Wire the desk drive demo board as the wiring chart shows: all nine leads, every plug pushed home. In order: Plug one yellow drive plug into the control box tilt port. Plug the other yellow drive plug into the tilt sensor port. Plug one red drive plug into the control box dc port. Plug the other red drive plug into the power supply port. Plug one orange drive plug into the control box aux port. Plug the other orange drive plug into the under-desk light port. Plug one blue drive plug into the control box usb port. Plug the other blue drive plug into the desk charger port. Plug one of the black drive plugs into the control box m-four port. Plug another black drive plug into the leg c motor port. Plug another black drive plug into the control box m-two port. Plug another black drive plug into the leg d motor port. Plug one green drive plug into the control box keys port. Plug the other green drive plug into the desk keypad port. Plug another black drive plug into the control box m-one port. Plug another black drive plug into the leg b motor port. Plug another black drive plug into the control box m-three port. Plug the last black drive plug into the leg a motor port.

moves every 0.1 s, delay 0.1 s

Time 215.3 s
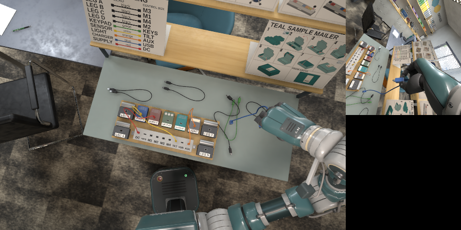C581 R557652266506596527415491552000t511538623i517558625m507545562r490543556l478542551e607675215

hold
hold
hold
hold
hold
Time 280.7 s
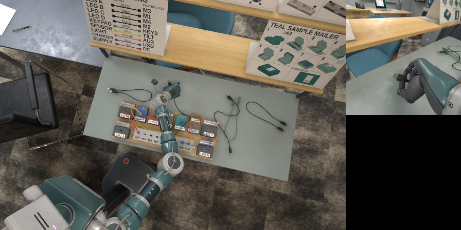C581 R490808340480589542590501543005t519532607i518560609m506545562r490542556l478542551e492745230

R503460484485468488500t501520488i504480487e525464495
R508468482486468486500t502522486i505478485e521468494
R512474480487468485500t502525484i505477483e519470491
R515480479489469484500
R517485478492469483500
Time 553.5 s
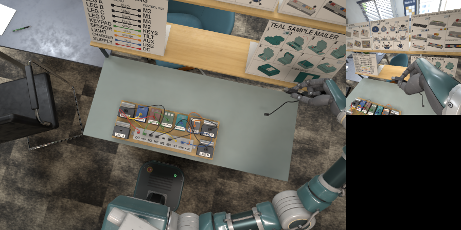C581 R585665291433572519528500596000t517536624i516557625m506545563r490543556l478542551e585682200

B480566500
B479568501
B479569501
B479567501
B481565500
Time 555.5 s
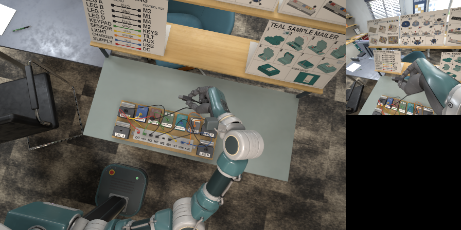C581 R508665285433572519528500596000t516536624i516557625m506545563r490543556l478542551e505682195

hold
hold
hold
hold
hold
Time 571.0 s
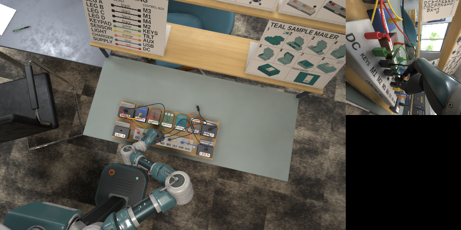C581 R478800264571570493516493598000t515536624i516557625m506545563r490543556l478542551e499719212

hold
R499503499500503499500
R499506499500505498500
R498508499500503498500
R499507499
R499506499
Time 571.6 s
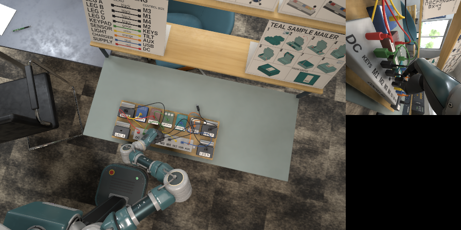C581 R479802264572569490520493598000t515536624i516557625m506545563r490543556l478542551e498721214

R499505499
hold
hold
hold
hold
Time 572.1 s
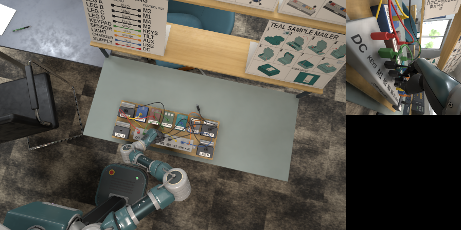C581 R478804264572568490520493598000t515536624i516557625m506545563r490543556l478542551e497722214

hold
R500503498501500500500t505533484i507468483
R500507496502500499500t507541477i509461475
R500509494503500499500t507542476i509460474
R499511493503500499500
R499512492503500500500
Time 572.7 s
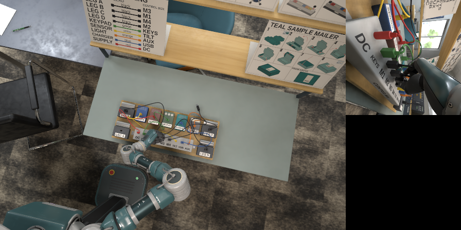C581 R479806264573568492520490597000t514538624i516558625m506545562r490543556l478542551e497724214

R500513491502500500500
R501514491501500499500i510456472e500513493
R501512493501500499500e500514492
R500511492
R501512492500500500500
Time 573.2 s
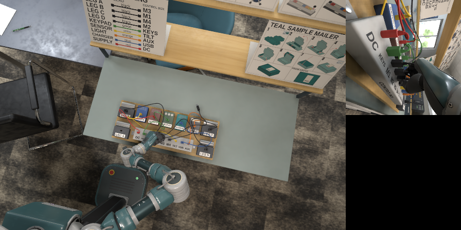C581 R478808262573568497520483596000t511545621i515564626m506546562r490543556l478542551e497728212

R501512492t510531480
R501511492
R501511492498500499500
R501510493
hold
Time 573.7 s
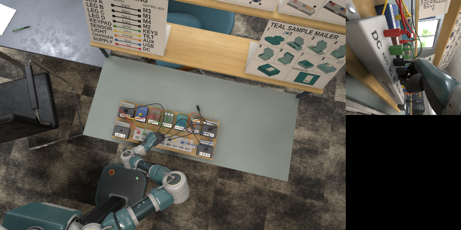C581 R478809261574568499520480596000t509549619i514568626m506546562r490543556l478542551e497730211

hold
R501503500498500500500t510523486i509453477m500499501r500499501
R500498506500500500500t508507497i506467488m500500502r500498504l500500502
R500497506t506487504i502489497m500497507r500498507l501497505
R499497504t505483504i500500499m500499510r500498508l501497506
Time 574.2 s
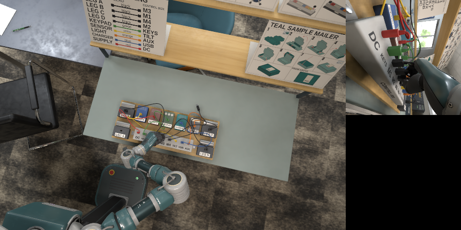C581 R478809262574568500520479596000t510543621i515564626m506545564r490542558l478542552e497730211

R494496502t505484503i500503500m500500510r500500504l501498506
R488492501t502488502i499504501m500501507r500500502
R483487502t500497500m500501505r500500502
R479482503
R477475504m499500501e495492512
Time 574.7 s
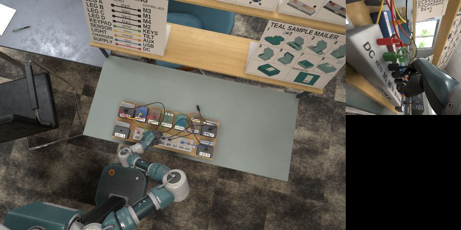C581 R476806264574568499520480596014t516526625i515566626m507544576r490541565l479539559e496729213

R479469504t500501500
R487466502i500498499m500500498
R495465499
R499464498m500500498e508482495
R500466499e506481497
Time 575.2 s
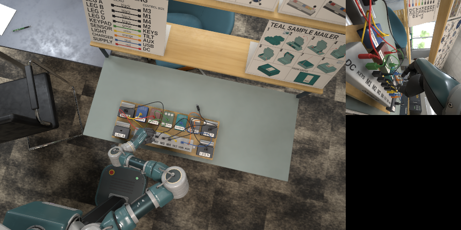C581 R468791265574568499519480596012t515528624i515565625m506544575r490541566l479539559e496724216

R499478500
R499491500
hold
hold
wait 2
R499500500
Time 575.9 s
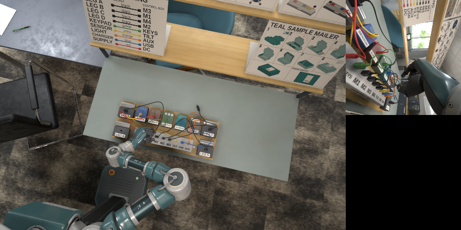C581 R468781265574567499520480596012t515528624i515565625m506544575r490541566l479539559e497719215

hold
hold
hold
R516499510500501501500
R534499522500502503500
R547498530502507510500
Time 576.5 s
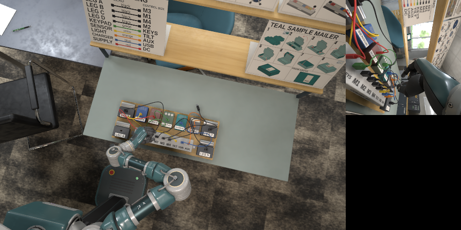C581 R470781267574568499520480596012t515528624i515565625m506544575r490541566l479539559e498718214

R551497532503512518500e515487473
R550496532506516524500e512486477
R547496530508517526500
R544496527511518527500
R543496524512518526500
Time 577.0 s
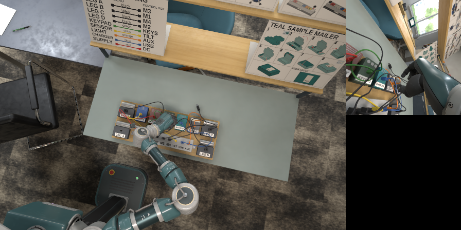C581 R495781283547588490546484587012t515528624i515565625m506544575r490541566l479539559e505712202

R541497522514518525500
R540498522516518523500
R541500522518518522500
R541504522520518520500
R541514521521518519500e498512503
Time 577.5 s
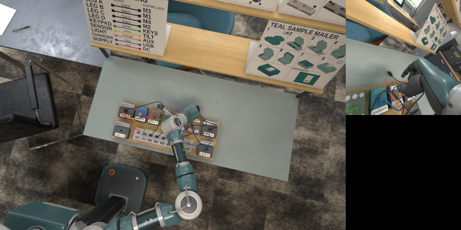C581 R516781296504600506577493564012t515528624i515565625m506544575r490541566l479539559e507713197

R537527519521518517500e495517510
R526542513518515513500e492524511
R513551507514511508500e489530512
R504550501508506504500e488528512
R499540499504502501500
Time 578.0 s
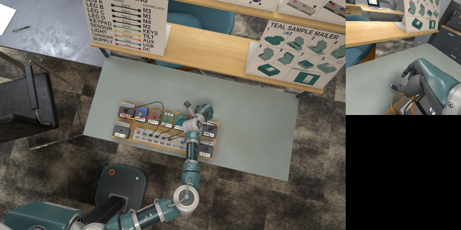C581 R532797306484591539592499539012t515528624i515565625m506544575r490541566l479539559e504723201

R498523499
hold
R498500498
hold
hold
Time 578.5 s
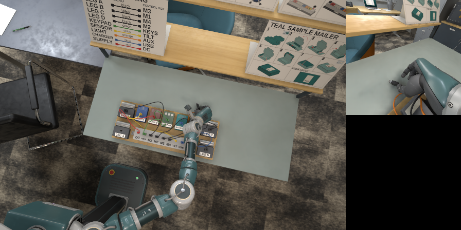C581 R532808306484589543593499537012t515528624i515565625m506544575r490541566l479539559e501729203

R497512505499499500500
R496524510
R495529509499499499500
R497524504
R498516500
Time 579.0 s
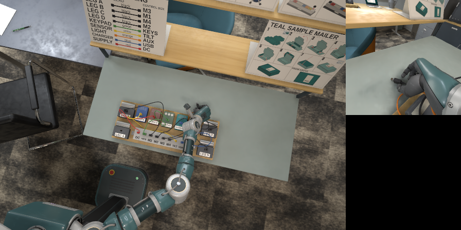C581 R531816309484590541592499538012t515528624i515565625m506544575r490541566l479539559e496734209

R498509498
hold
R499501498
hold
hold
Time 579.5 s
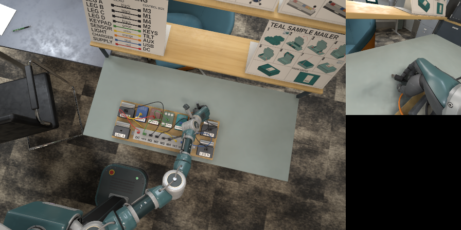C581 R531821310484590541592499538012t515528624i515565625m506544575r490541566l479539559e493737212

hold
hold
R497498498
hold
R497498498
hold
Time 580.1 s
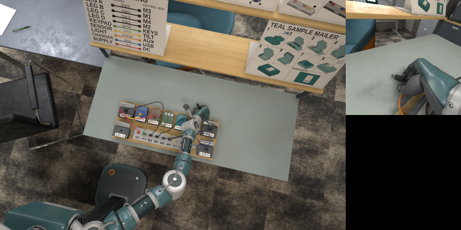C581 R531821310484590541592499538012t515528624i515565625m506544575r490541566l479539559e493737212

hold
hold
R499501500501499500500
R500503502501497500500
R500502502
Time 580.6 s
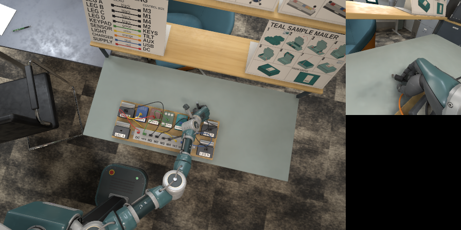C581 R531821310484590541592499539012t515528624i515565625m506544575r490541566l479539559e493737212

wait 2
Rt499501500
Rt499502500i500499500
Rt499505500i500496500
R498498498
Rt500505500i501496500
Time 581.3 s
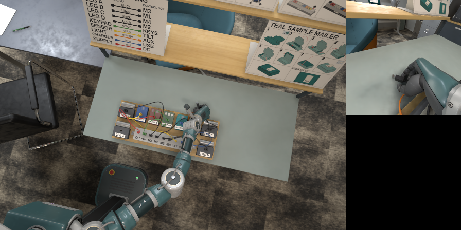C581 R532822311483589541591499541010t515529624i515563625m506544575r490541566l479539559e492738213

Rt500505500i501496500
Rt500504500i500496500
Rt500505500i500498500
Rt501516494i502484494m500500498r500500499l500500499
Rt504533484i506469484m500500497r500500497l500500498
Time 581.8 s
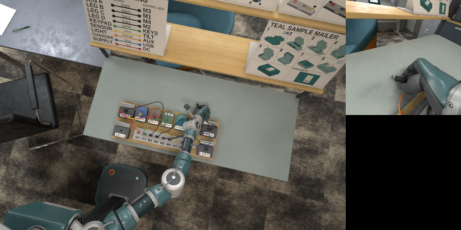C581 R532822311483589541591499541002t515534625i516559626m506544575r490541566l479539559e492738213

R497499498500500499500t507543474i510458473m500500497l501500497
R497498498m500500497r500500497
R498495498m500500497r500500497l501501497
R498491499m500500497
R497485499m500500497r500500497l500500498
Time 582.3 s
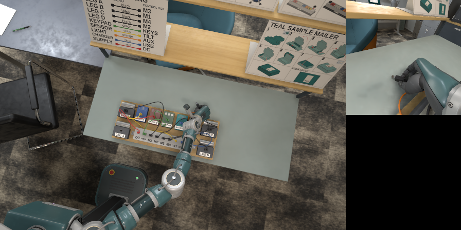C581 R532822311483590541591498541000t515538623i516559625m506544571r490540562l479539556e493737213

R497482499m500500497l500500498e507488495
R498486498m500500497r499501497l500500498e505491498
Re501497501
Rm500500497l500501498
hold
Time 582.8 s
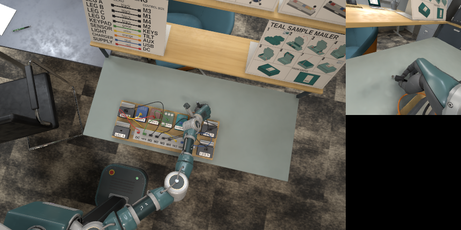C581 R532816311484590541591498541000t515539623i516559625m506544566r490541558l479540553e496733211

Rm500501497r500501499l500501499
R498495498t506538478i509459475l500501499
R498477498t505535481i508462479r500501499
R499457499500499500500t505533483i508464481r500501499
R499442499497496500500t505531484i507466482
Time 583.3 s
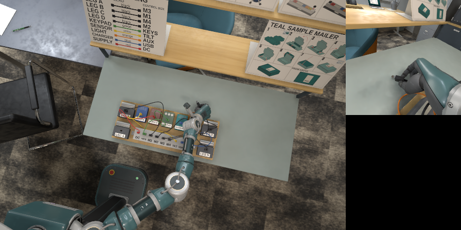C581 R531815311484590541591498541000t515539623i516559625m506545563r490542557l478541551e497732209

R498437499495493499500t505530485i507467483e514465492
R497434500493491499500t504530486
R497434500492490498500t504529486i506468484
R493435499491488498500i506469484
R486438497490487497500t504529486i506470485
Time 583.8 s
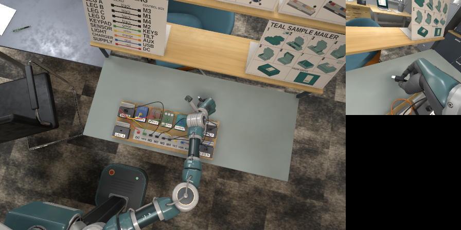C581 R532781311481593531586500551000t514538624i516558626m506545562r490543556l478541551e504715203

R472445492490487497500
R458455488490487496500
R447468484490487496500
R442478482490487496500t505528487
R439484482490487495500
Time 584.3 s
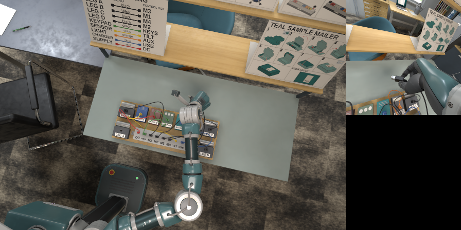C581 R516756305483598510572506569000t514538624i516559626m506545562r490543556l478541551e506705199

R438486482491488495500e498486504
R438486482493489496500e497484506
R440486481494491496500
R448489483495493497500
R459491487496495498500
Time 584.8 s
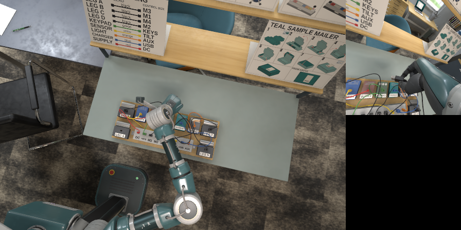C581 R488749296490599495559510580000t514538624i516558626m506545562r490543556l478541551e506699200

R476496493i506471486
R490498498
hold
hold
hold
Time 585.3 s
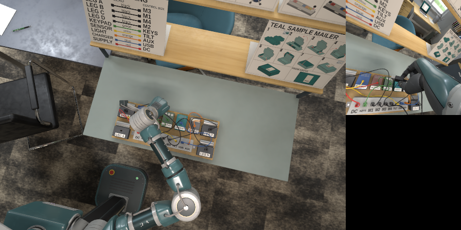C581 R475746292493599490554512583000t514538624i516559626m506545562r490543556l478541551e504697203

hold
hold
hold
hold
hold
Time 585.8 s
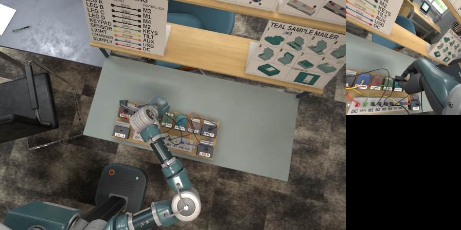C581 R475746292493599490554512583000t514538624i516559626m506545562r490543556l478541551e504697203

hold
B502500498
B503500497
R499500500
hold
hold
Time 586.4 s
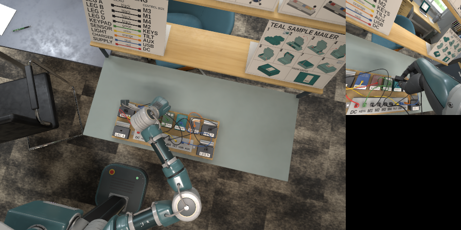C581 R476746292493599490555512583000t514538624i516559626m506545562r490543556l478541551e505697203

hold
hold
hold
hold
hold
R498500499
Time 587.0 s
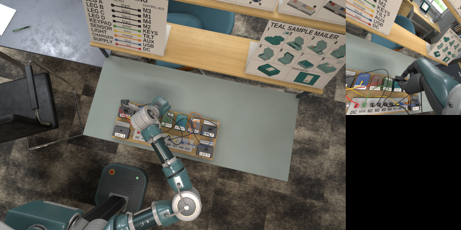C581 R476746293493599490555512583000t514538624i516559626m506545562r490543556l478541551e505697203

R498505499e500506500
R498513499e500515499
R499521499e500523499
R499525499e500525500
R499527499e501526499
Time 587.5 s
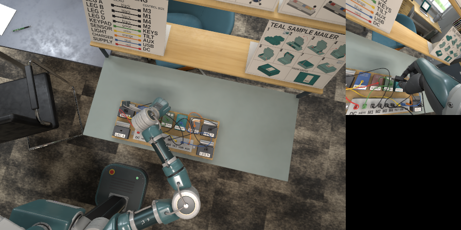C581 R476753293493599490555513583000t514538624i516559626m506545562r490543556l478541551e505703203

R498523499e501522499
R499518499e500518499
R499517499e500519499
R499521499e500523499
R498523499e500525500
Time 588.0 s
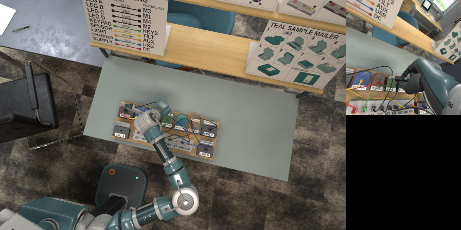C581 R476765292493599490555512583000t514538624i516559626m506545562r490543556l478541551e505714203

R498521499e500524500
R498514499e500520500
R499506499
hold
hold
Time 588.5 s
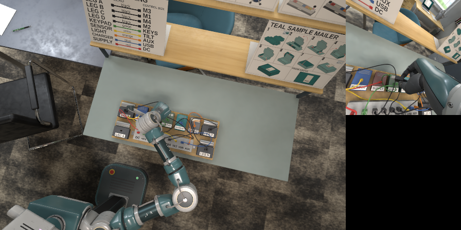C581 R476772293493599490555512583000t514538624i516559626m506545562r490543556l478541551e505724203

hold
hold
hold
hold
R495499498500500499500
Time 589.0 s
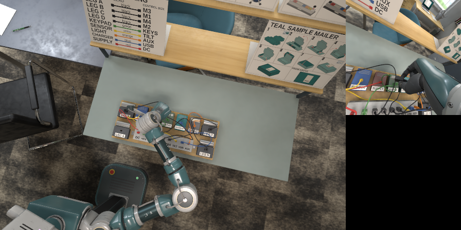C581 R476772293493599490555512583000t514538624i516559626m506545562r490543556l478541551e505724203

R478499493498497495500
R459499488495493489500
R444500485492490483500
R437500483491488478500e471485546
R436501482491486474500e461481552
